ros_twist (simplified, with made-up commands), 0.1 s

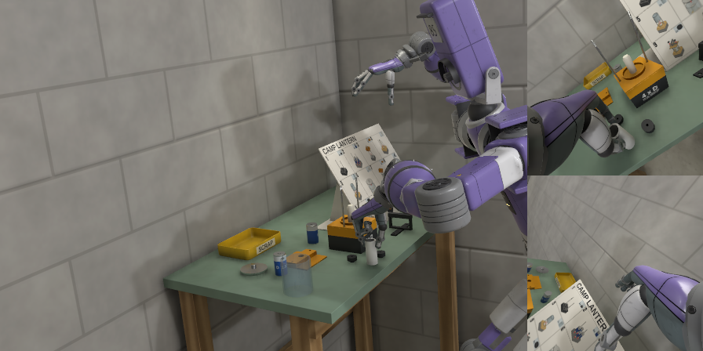R 321 -382 391, 34 0 -94, 94 0 34, 96, tips 15 -12 123, 21 106 124, 4 106 125, -13 107 122. L 410 37 61, 0 0 -100, -82 58 0, 13, tips 15 -27 124, 15 -66 125, 7 -45 63, -10 -43 56. Base. Camera 592 1596 643, 5 -97 -23, -99 -3 -11

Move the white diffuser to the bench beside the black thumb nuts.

right_twist: {linear: {x: 0.000, y: 0.000, z: 0.000}, angular: {x: 0.00, y: 0.00, z: 0.00}}
right_gripper: {position: 0.096}
right_thumb: {thumb_x: 0.000, thumb_y: 0.000, thumb_z: 0.000}
right_index: {index_x: 0.000, index_y: 0.000, index_z: 0.000}
right_middle: {middle_x: 0.000, middle_y: 0.000, middle_z: 0.000}
right_ring: {ring_x: 0.000, ring_y: 0.000, ring_z: 0.000}
left_twist: {linear: {x: -0.001, y: -0.001, z: -0.006}, angular: {x: 0.00, y: 0.00, z: 0.00}}
left_gripper: {position: 0.000}
left_thumb: {thumb_x: 0.000, thumb_y: 0.000, thumb_z: 0.000}
left_index: {index_x: 0.000, index_y: 0.000, index_z: 0.000}
left_middle: {middle_x: 0.000, middle_y: 0.000, middle_z: 0.000}
left_ring: {ring_x: 0.000, ring_y: 0.000, ring_z: 0.000}
cmd_vel: {linear: {x: 0.000, y: 0.000}, angular: {z: 0.00}}
